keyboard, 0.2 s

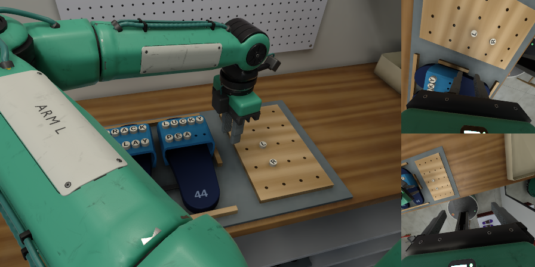R 420 165 485, 0 100 0, 99 0 15, 110. L 78 457 483, 0 100 -1, 43 0 -90, 28. Camera 565, 2 69 72, 100 -3 0

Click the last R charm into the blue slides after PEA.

L> d44 f21 s6 q5
